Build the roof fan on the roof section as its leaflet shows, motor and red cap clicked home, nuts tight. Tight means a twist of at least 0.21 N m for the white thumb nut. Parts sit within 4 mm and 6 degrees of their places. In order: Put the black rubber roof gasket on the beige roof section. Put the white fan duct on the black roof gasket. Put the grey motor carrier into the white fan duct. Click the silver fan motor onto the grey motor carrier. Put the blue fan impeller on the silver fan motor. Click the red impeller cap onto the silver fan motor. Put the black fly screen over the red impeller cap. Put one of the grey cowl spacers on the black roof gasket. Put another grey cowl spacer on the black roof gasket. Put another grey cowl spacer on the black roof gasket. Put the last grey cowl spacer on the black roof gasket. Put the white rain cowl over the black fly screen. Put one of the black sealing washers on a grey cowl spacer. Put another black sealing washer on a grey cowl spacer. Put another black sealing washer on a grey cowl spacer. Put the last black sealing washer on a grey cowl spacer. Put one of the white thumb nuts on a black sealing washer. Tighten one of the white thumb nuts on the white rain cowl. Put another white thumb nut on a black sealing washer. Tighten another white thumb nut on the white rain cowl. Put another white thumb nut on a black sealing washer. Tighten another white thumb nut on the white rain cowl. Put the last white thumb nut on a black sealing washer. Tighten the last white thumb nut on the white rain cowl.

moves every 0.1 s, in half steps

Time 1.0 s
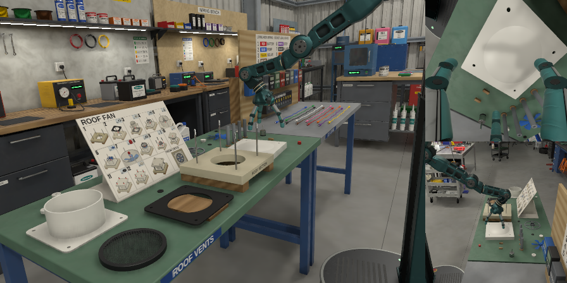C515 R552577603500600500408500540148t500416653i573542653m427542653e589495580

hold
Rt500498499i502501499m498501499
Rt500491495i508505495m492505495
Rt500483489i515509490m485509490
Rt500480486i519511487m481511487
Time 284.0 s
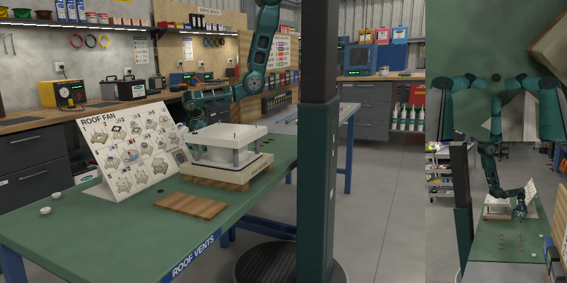C515 R479599584500600500460500408034t500475636i522512636m478513636e537527573

hold
R498514502
R498526502
R498532500
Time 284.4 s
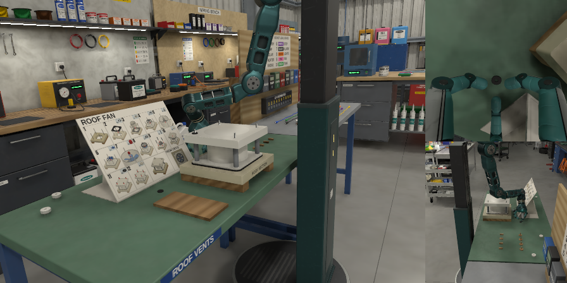C515 R479602584500600500460500408034t500475636i522512636m478513636e536527573

R500532500
R500530500
R500524500
R500514500
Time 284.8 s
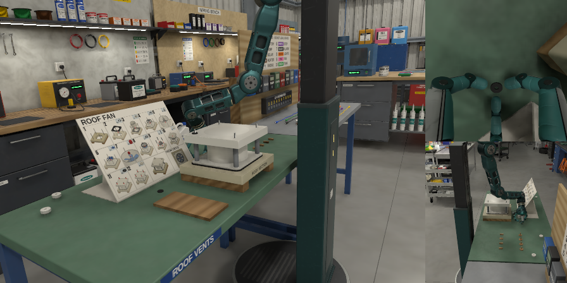C515 R479608584500600500460500408034t500475636i522512636m478513636e533526572

hold
hold
Rt500503501i498499501m502499501
Rt500509501i493496501m507496501
Rt500512500i490494500m510494500
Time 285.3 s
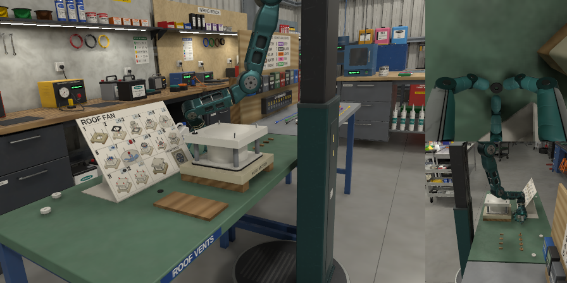C515 R479608584500600500460500408025t500480637i518510637m482511637e533526572

Rt500503500i498499500m503498500
Rt500501499i497498498m503498498
Rt500501498i496498497m503498497
hold
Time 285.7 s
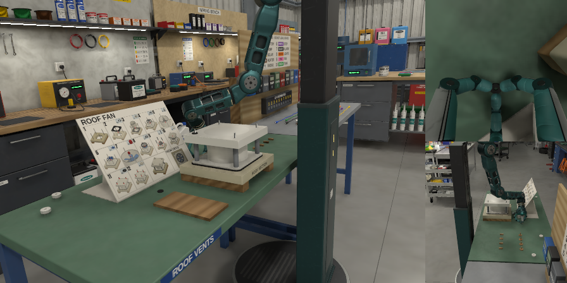C515 R479609584500600500460500408017t500483635i514508635m486508635e533526572

hold
hold
R500480500
R498456500
R497434495501498504500t500502499i496498498m504498498
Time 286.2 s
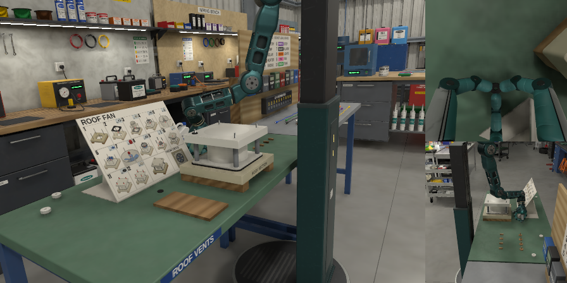C515 R479604584500600500460500408016t500483635i514508635m486508635e535527573

R496416491501494508500m505497497
R493406484500488510500t500503498i495497497
R489404480502484513500t500504498i494497496m506497496
R488414477502484513500
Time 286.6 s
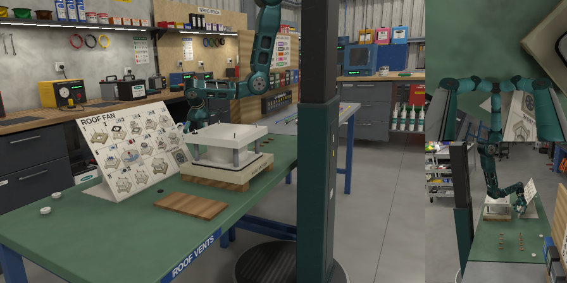C515 R477587582493600501466498406016t500484635i514508636m486508635e541528572

R489430480502486511500
R489452482502486511500
R489470480500484510500
R490478476500482510500
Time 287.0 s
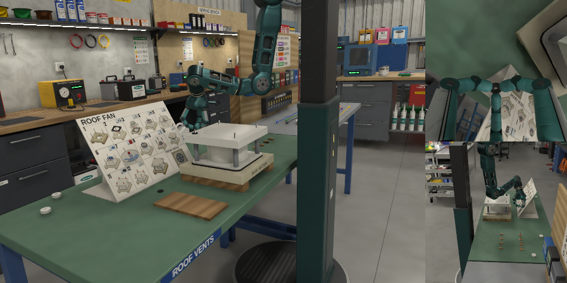C515 R474573576483599500479497402016t500484636i514508636m486508635e544528572

R487478471502478511500
R488478467502476511500
R488480467502478511500
R488480467502478511500
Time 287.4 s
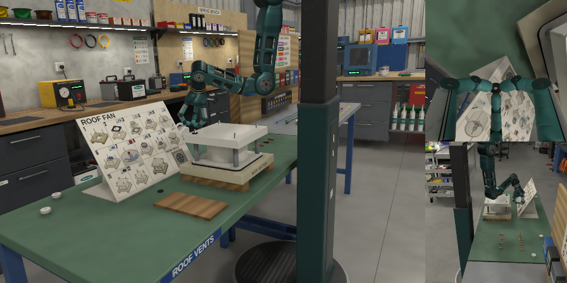C515 R472568570476597499496498400016t500484636i514508636m486508635e546528571

R488480465502478511500
R490482464502476511500
R491484460502472511500
R493486452502470511500
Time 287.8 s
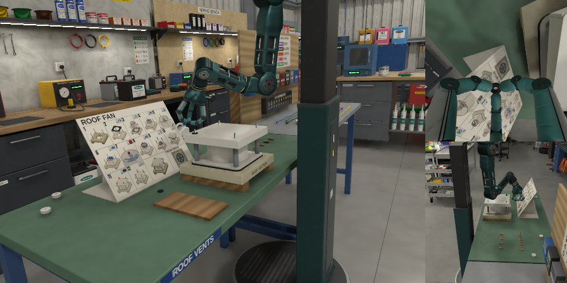C515 R469564563469595496512500401016t500484636i514508636m486508635e548529571

R494486446502468511500
R495488448504468511500
R499492451504468509500
R502492447502468509500
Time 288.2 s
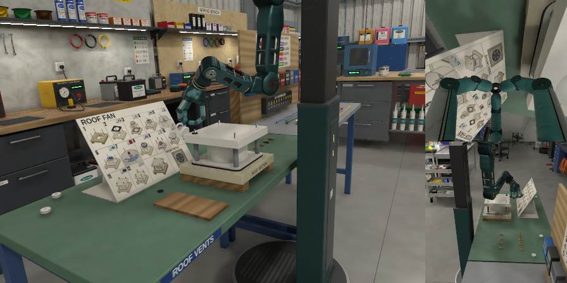C515 R468561551464593491535505407016t500484636i514508636m486508635e550529571

R506490444502466509500
R510490443505466507500
R512490443505464507500
R514490444505464505500
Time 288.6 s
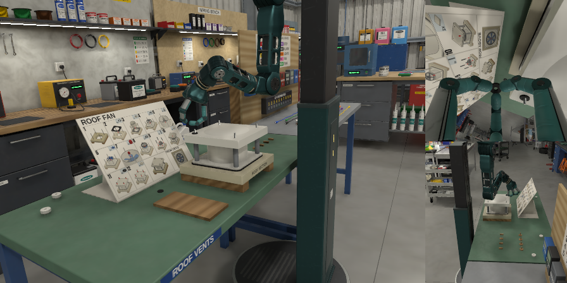C515 R470559537461591484560512421016t500484636i514508636m486508635e552529571

R520490445505464505500
R524490447506464503500
R527494450506464501500
R529496450506466501500
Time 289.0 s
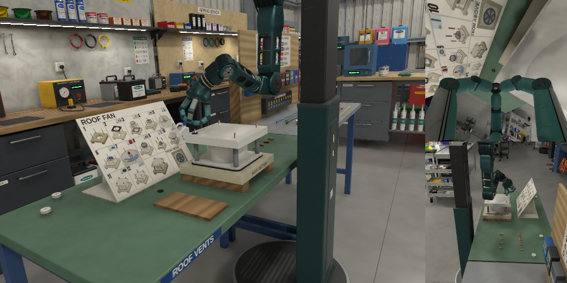C515 R475557525465591478579517441016t500484636i514508636m486508635e553529572

R533498451508466501500
R535498456508466499500
R536500458508466499500
R537502462509466498500
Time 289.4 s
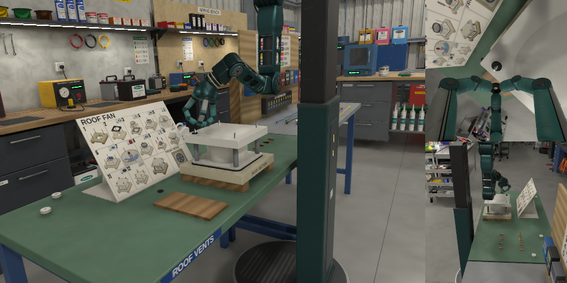C515 R482557515470592476591521465016t500484636i514508636m486508635e553529572

R539502464509468498500
R536500468509470498500
R538502472509470496500
R535502476509472496500
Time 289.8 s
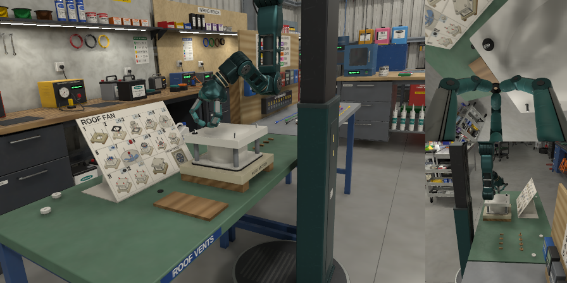C515 R491557508478595477597520489016t500484636i514508636m486508635e554529572

R535502478509474496500
R537500478511474496500
R538500481511474496500
R533502484509476494500
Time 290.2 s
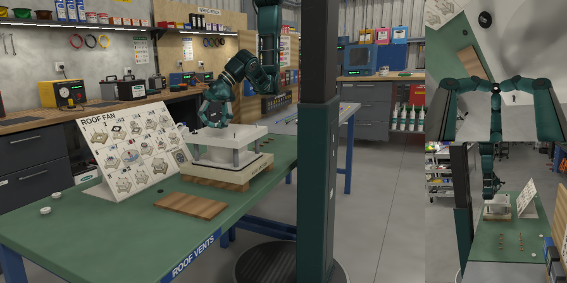C515 R499557503485597481598517510016t500484636i514508636m486508635e553529571

R531502485509478494500
R531500487511478494500
R531500487511480494500
R526502491509482494500
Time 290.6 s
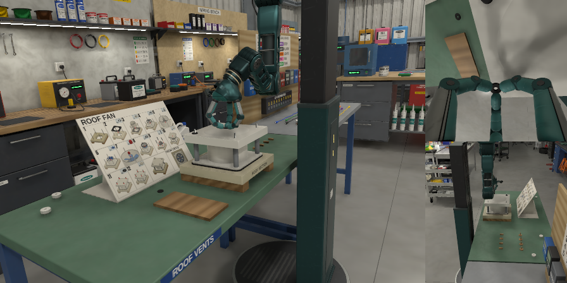C515 R506558500492599487596512527016t500484636i514508636m486508635e552529568

R524502492509484494500
R524500492511484494500
R526500491514482492500
R522502492514484492500
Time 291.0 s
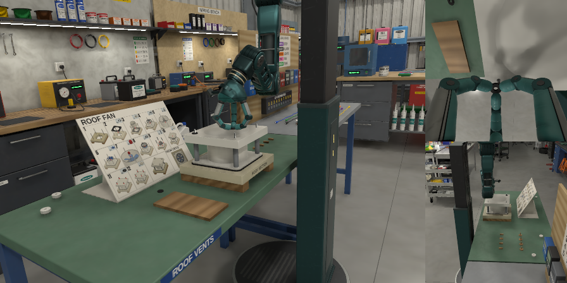C515 R512558499498600495591504540016t500484636i514508636m486508635e551528565

R515502495509490496500
R509502498505494497500
hold
hold
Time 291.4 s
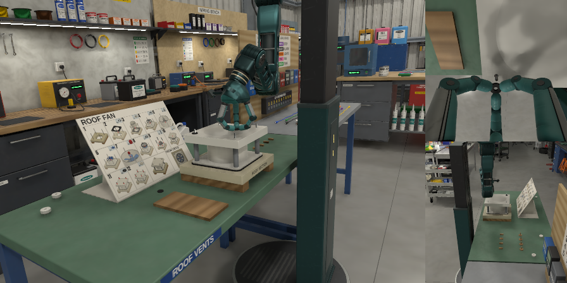C515 R514559498500600500589500545016t500484636i514508636m486508635e551528562

hold
R497502504
R493504505
R493506507502500502500
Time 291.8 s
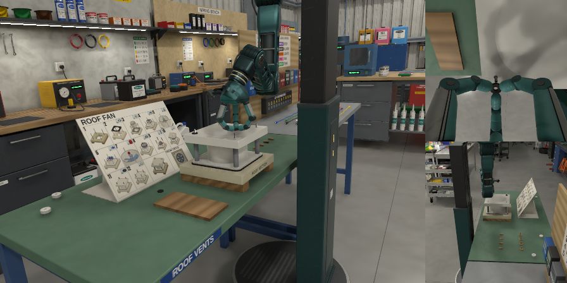C515 R514559498500600500589500545016t500484636i514508636m486508635e551528563

R493506507
R495508505502500500500
R497510504
R500510500
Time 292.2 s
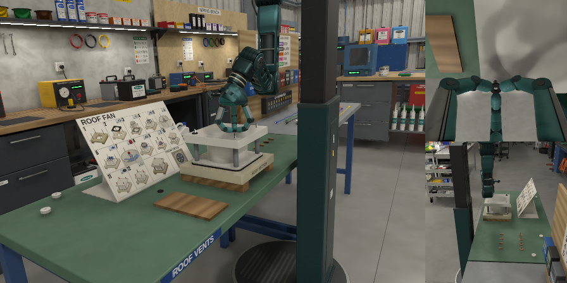C515 R513561500500600501589500545016t500484636i514508636m486508635e551528564

R500510500
R502512500
R502512500
R500510500
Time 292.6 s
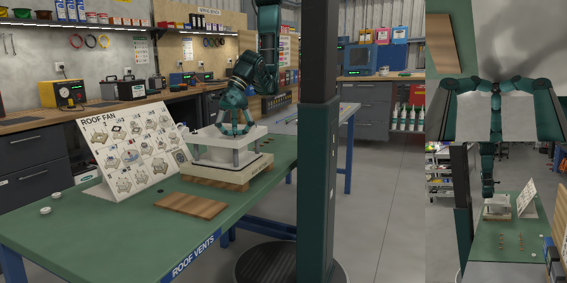C515 R513563499500600501589500545016t500484636i514508636m486508635e551528565

R498510500
R500512500
R500512500
R500508500
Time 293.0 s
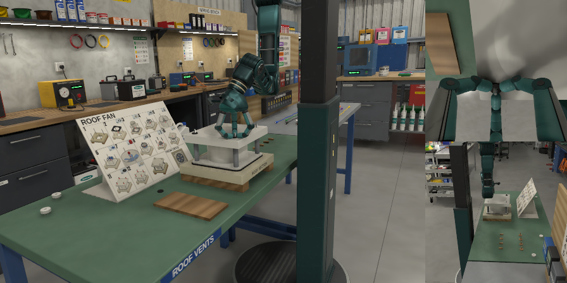C515 R513566499499600501589500545016t500484636i514508635m486508635e551528565

hold
hold
R498500500
hold
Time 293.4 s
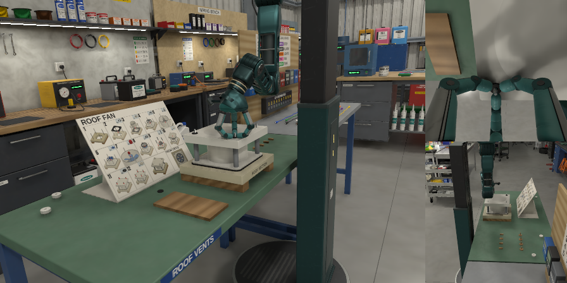C515 R513566499499600501589500545016t500484636i514508635m486508635e551528565

hold
hold
Ri494498497m505497497
Rt500502499i497499499m503498499
Rt500499500i500500501m499500500
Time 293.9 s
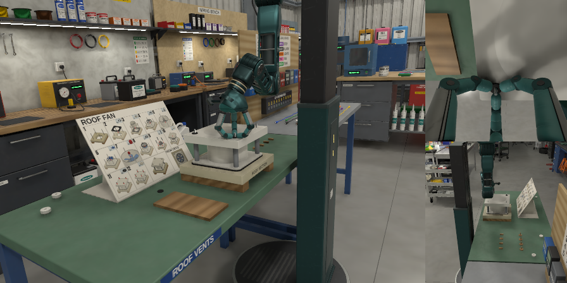C515 R513566499499600501589500545016t500484636i514508635m486508636e551528565

Ri501501500
Rt500498500i502501500m498501500
Rt500497500i503502500m497502500
Rt500495500i505503500m496503500
hold
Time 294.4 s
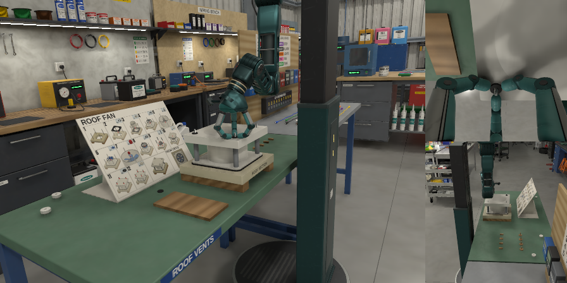C515 R512566499500600501589500545024t500479636i518510636m482510635e551528565

hold
hold
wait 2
R502482500
R502462502t500497500i502501500m498501500
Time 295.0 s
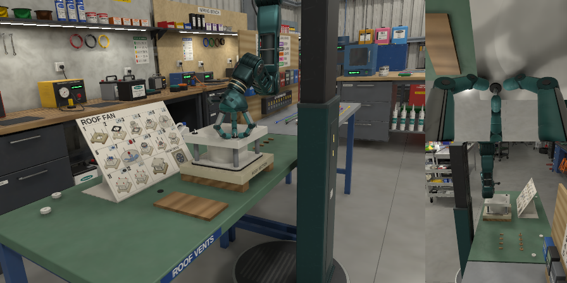C515 R513564499500600501589500545028t500478636i520511636m481511636e551528565

R497454506500502500500t500497501m498501501
R489456514500504500500i502501501m498501501
R476468530500512500500
R463482548500520500500
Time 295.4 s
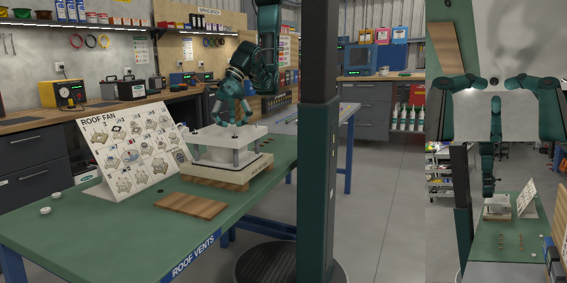C515 R510555503499600501591500541033t500475637i521512636m479512636e550528563

R452490564502528500500
R445494575502532500500
R450496574500530500500
R455496567500528500500
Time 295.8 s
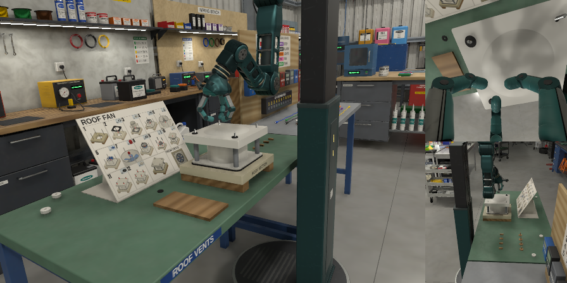C515 R499553518500600500598500520033t500475637i522512637m479512636e550529568

R462496562502526500500
R465496559502524500500
R464496565502528500500
R462496574502532502500
